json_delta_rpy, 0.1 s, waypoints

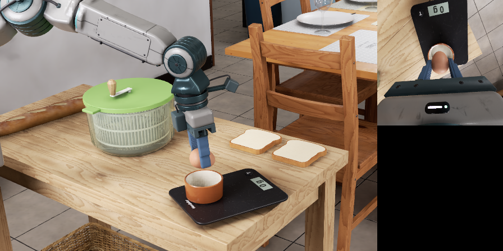R 630 402 111, 5 8 -100, 86 -51 0, 41. Camera 1407 -512 689, -61 69 -39, 76 64 -6

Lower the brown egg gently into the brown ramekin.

{"arm": {"position": {"x": 1.7, "y": -0.9, "z": -9.2}, "rotation": {"roll": 0.1, "pitch": -0.2, "yaw": 0.0}, "grip": 0.36}}
